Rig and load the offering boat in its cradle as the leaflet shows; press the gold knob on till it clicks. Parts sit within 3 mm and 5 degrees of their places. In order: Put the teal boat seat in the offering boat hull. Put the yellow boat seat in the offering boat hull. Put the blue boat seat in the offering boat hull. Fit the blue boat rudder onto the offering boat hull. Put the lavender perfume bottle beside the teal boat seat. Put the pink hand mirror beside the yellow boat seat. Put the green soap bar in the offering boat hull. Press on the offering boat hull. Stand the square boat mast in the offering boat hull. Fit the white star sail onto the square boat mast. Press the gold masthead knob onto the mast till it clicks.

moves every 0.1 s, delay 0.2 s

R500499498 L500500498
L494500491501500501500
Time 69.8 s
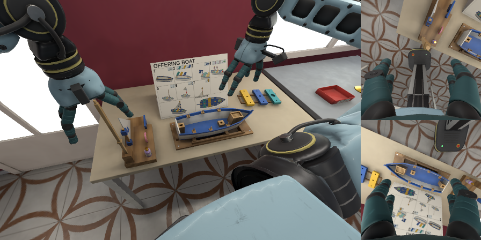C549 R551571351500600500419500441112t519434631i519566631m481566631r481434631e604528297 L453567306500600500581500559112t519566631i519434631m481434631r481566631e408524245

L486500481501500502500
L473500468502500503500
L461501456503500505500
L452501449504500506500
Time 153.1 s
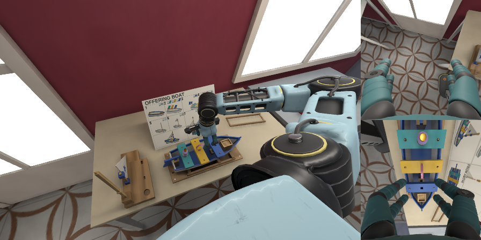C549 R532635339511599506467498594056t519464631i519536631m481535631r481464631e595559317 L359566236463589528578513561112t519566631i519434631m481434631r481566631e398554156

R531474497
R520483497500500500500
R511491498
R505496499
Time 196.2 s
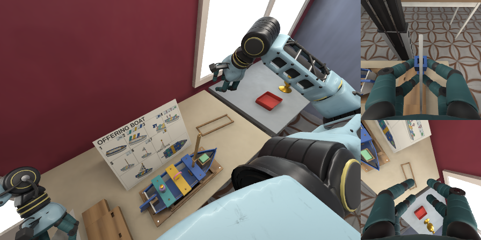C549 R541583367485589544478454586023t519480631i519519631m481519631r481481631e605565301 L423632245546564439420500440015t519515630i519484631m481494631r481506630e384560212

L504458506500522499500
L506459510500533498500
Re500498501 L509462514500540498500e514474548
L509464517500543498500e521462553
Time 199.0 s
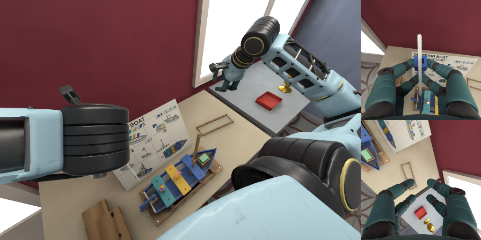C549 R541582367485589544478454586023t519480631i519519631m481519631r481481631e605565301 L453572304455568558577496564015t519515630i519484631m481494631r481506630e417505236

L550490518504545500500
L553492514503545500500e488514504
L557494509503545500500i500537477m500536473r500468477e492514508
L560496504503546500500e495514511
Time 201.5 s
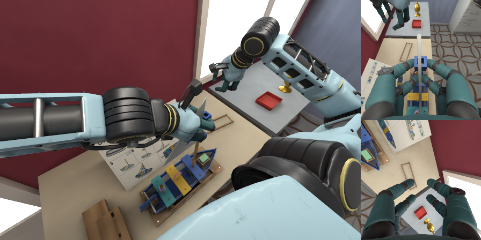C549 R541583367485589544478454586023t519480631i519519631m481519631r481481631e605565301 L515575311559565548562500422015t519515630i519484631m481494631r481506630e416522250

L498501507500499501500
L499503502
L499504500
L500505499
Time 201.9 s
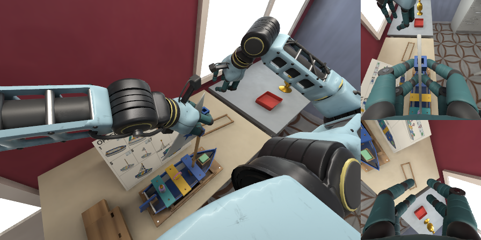C549 R541583367485589544478454586023t519480631i519519631m481519631r481481631e605565301 L515576315557566548563501423015t519515630i519484631m481494631r481506630e418523252

L500504498t500478489m500536472
hold
hold
hold
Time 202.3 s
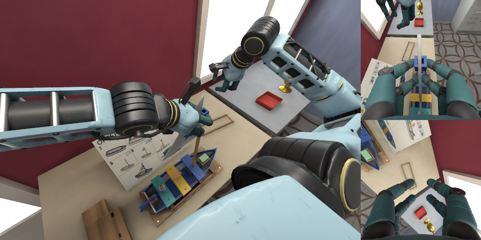C549 R541583367485589544478454586023t519480631i519519631m481519631r481481631e605565301 L515577316557566548563501423015t519515630i519484631m481494631r481506630e418523252

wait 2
L498502492509500500500
L498504485516500499500e491503496
L498506478522500498500
L499506477524500497500
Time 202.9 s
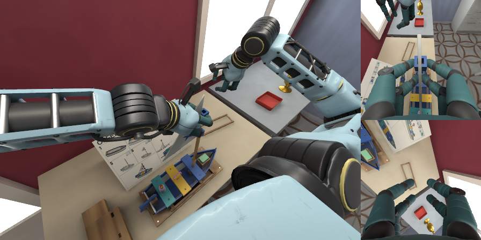C549 R541583367485589544478454586023t519480631i519519631m481519631r481481631e605565301 L515577315557565550564503423015t519515630i519484631m481494631r481506630e418522252

L499504482519500497500
L500502489
L501503494
L501504498500500500500
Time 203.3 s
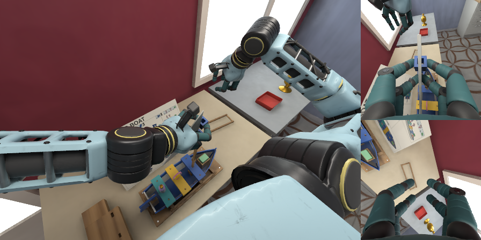C549 R540583367485589544478454586023t519480631i519519631m481519631r481481631e605565302 L514580310558551563564520426015t519515630i519484631m481494631r481506630e412532252

L501503503493501501500
L500502509485501502500
L500502514479500503500
L501499518478500502500
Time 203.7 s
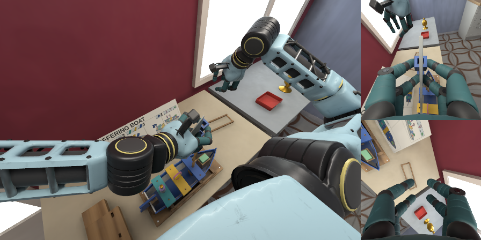C549 R541583367485589544478454586023t519480631i519519631m481519631r481481631e605565301 L514580309559549565564521426015t519515630i519484630m481494631r481506630e411534252

L503498516482499501500e532460496
L502496511489499500500e522476498
L501497504e511490499
L499498500498500500500e505497501
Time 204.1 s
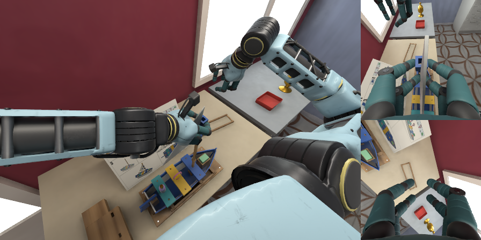C549 R541583367485589544478454586023t519480631i519519631m481519631r481481631e605565301 L515582314557564551563506423015t519516630i519485630m481494630r481507631e420519251

L499499498499500500500
hold
hold
hold
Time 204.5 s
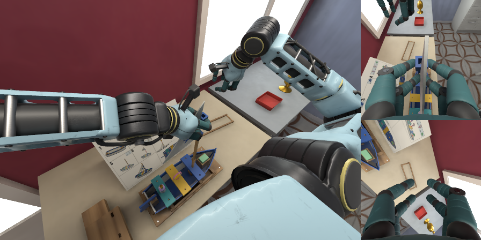C549 R540583367485589544478454586023t519480631i519519631m481519631r481481631e605565301 L515581315557566549564502423015t519516630i519485630m481494630r481507631e422517251

Li500535479
hold
hold
hold
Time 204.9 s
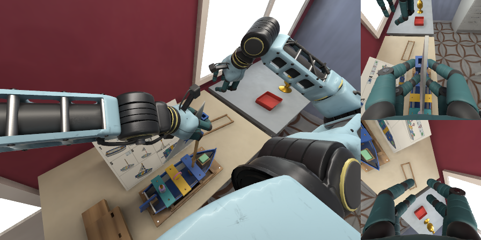C549 R541583367485589544478454586023t519480631i519519631m481519631r481481631e605565301 L515581315557566548563502423015t519516630i519485630m481494630r481507631e422517251

hold
hold
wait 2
L498510497
L497521497501499499500
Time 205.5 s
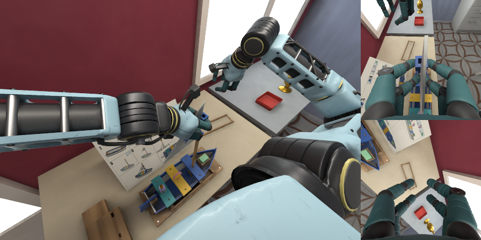C549 R541583367485589544478454586023t519480631i519519631m481519631r481481631e605565301 L515581315557566548564502423015t519516630i519485630m481494630r481507631e423517251

L496532496
L497537496
L497536496501499500500
L497530497
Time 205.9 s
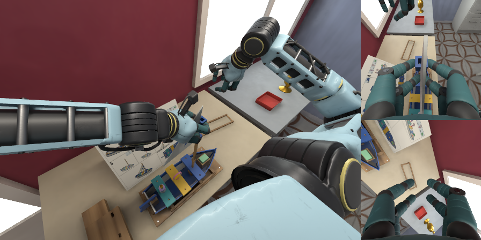C549 R540583367485589544478454586023t519480631i519519631m481519631r481481631e605565301 L514587315557566549564502423015t519516630i519485630m481494630r481507631e422519252

L498522497
L499514497500500500500
L500509499497500500500
L500506502494500500500e517484501
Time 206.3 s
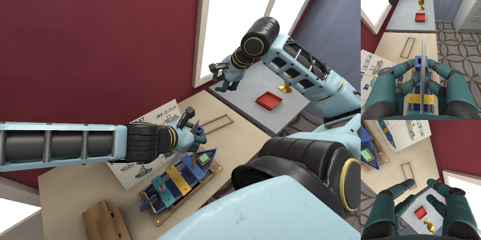C549 R541583367485589544478454586023t519480631i519519631m481519631r481481631e605565301 L513597315557565550565502424015t519516630i519485630m481494630r481507631e420529256

L500507503e516485501
L500509502498500501500
L500510498501500501500t500476488m500535474r500467475
L499510496504500500500
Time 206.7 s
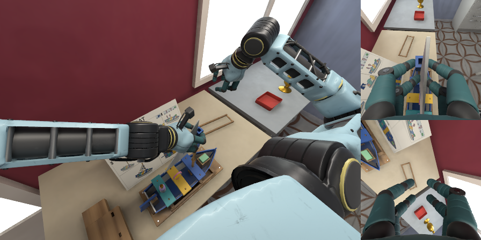C549 R541583367485589544478454586023t519480631i519519631m481519631r481481631e605565302 L513598316557567548564499424015t519516630i519485630m481494630r481507631e422526257

L499511495506500500500
L499510495506499500500
L500510495506499500500
L500510497506499500500
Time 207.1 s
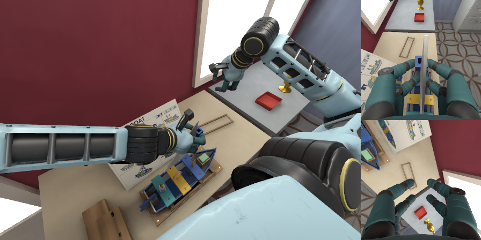C549 R541583367485589544478454586023t519480631i519519631m481519631r481481631e605565302 L513598315558564550564502423015t519516630i519485630m481494630r481507630e419530257

L501511498
hold
L500511502497500501500
L500511505493500501500
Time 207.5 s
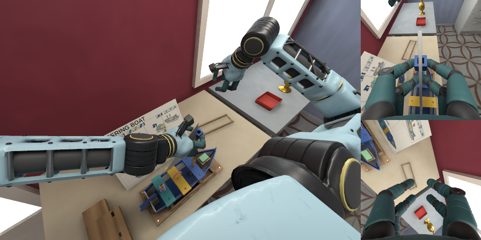C549 R541582367485589544478454586023t519480631i519519631m481519631r481481631e605565302 L513598314558560555565507424015t519515629i519484630m481494630r481506630e415537257

hold
hold
L501511503497500501500
hold
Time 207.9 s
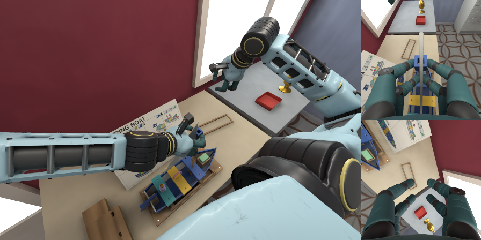C549 R541582367485588544478454586023t519480631i519519631m481519631r481481631e605565303 L513599314558562553565505424015t519515629i519484630m481494630r481506630e417534258

hold
hold
hold
L500502501e506493501
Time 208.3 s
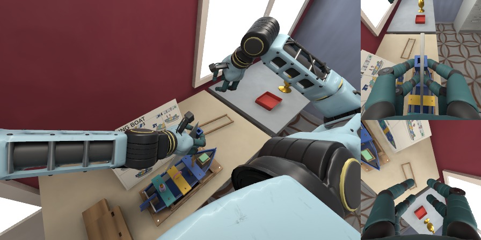C549 R541582367485589544478454586023t519480631i519519631m481519631r481481631e605565303 L513598315558563552564504424015t519515629i519484630m481494630r481506630e418533258

L500493502
L501484502498500500500
L501476501498500500500
L500473498
L499476496499500500500
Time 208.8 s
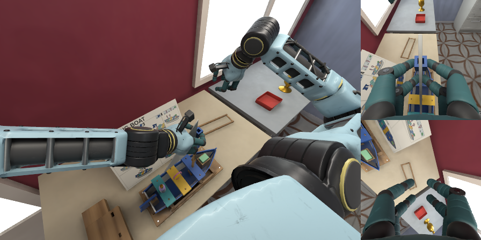C549 R541583367485589544478454586023t519480631i519519631m481519631r481481631e605565301 L513597315557564551565503424015t519515629i519484630m481494631r481506630e419529256

L499484497
hold
hold
hold
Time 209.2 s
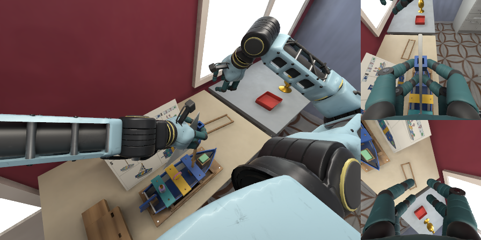C549 R540582367485589544478454586023t519480631i519519631m481519631r481481631e605565302 L513590314557565550565502424015t519515629i519484630m481494631r481506630e421521253

L500500498
hold
hold
hold
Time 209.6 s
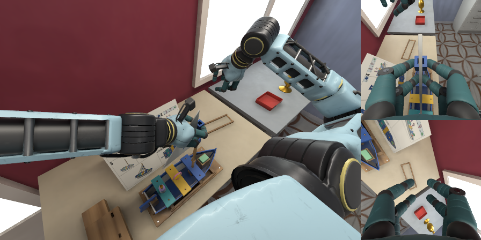C549 R541583367485589544478454586023t519480631i519519631m481519631r481481631e605565301 L513589315557565550565502424015t519515629i519484630m481494631r481506630e422520252

L500500497
hold
hold
hold
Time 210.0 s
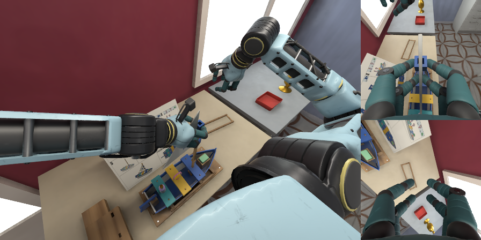C549 R541583367485589544478454586023t519480631i519519631m481519631r481481631e605565301 L513589314557565550565502424015t519515629i519484630m481494631r481506630e422520252

L500509497
L500519497
L500524497499501499500
L500524498e498521509
